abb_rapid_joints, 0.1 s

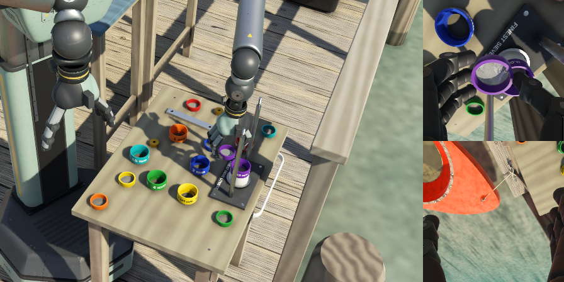R joints -39 141 55 108 -79 36 60, 496 -244 433, 0 0 -100, 0 100 0, 126, tips 0 -75 145, 23 74 147, 0 74 147, -23 74 147. L joints 89 38 -110 92 -69 -2 23, 541 228 116, 0 0 -100, 52 85 0, 45, tips 0 31 145, 23 -28 146, 0 -32 147, -23 -28 146. Torso joints 791. Base. Camera 1297 -750 1334, -46 55 -70, 69 72 11
T_ROB_R: MoveAbsJ [-39.4,141.4,54.7,107.6,-78.7,35.6,60.4], vmax, fine, tool0;
T_ROB_R: g_MoveTo 126.1;
T_ROB_R: Set_thumb [0.0,-75.3,145.1];
T_ROB_R: Set_index [23.0,73.6,146.7];
T_ROB_R: Set_middle [0.0,73.6,146.7];
T_ROB_R: Set_ring [-23.0,73.6,146.7];
T_ROB_L: MoveAbsJ [88.7,37.6,-109.8,91.9,-69.4,-2.0,22.9], vmax, fine, tool0;
T_ROB_L: g_MoveTo 44.7;
T_ROB_L: Set_thumb [0.0,30.8,144.6];
T_ROB_L: Set_index [23.0,-28.0,145.9];
T_ROB_L: Set_middle [0.0,-31.6,146.6];
T_ROB_L: Set_ring [-23.0,-27.5,146.1];
Set_torso [790.8];
Set_base [0.0,0.0,0.0];

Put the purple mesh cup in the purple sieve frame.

T_ROB_R: MoveAbsJ [-39.4,141.3,54.7,107.7,-78.8,35.6,60.4], vmax, fine, tool0;
T_ROB_L: MoveAbsJ [89.5,35.6,-111.2,84.2,-68.6,1.0,15.3], vmax, fine, tool0;
T_ROB_L: g_MoveTo 29.8;
T_ROB_L: Set_thumb [0.0,27.9,144.0];
T_ROB_L: Set_index [23.0,-27.8,146.0];
T_ROB_L: Set_middle [0.0,-27.6,146.1];
T_ROB_L: Set_ring [-23.0,-27.3,146.1];
Set_base [-0.1,-0.1,0.0];
